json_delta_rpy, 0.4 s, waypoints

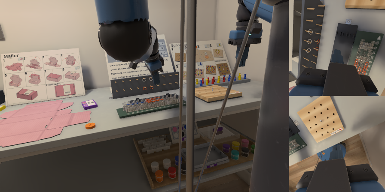R 435 -187 163, 14 0 -99, 0 -100 0, 2. L 519 146 97, 44 -13 -89, -87 -30 -39, 0. Base. Camera -223 172 250, 96 4 -28, 2 -100 -8

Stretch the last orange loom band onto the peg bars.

{"right": {"position": {"x": 0.1, "y": -0.1, "z": -0.1}, "rotation": {"roll": 0.1, "pitch": -0.1, "yaw": 0.0}, "grip": 0.06}, "left": {"position": {"x": 83.4, "y": -10.8, "z": -9.2}, "rotation": {"roll": 25.3, "pitch": -11.6, "yaw": 1.8}, "grip": 0.13}}
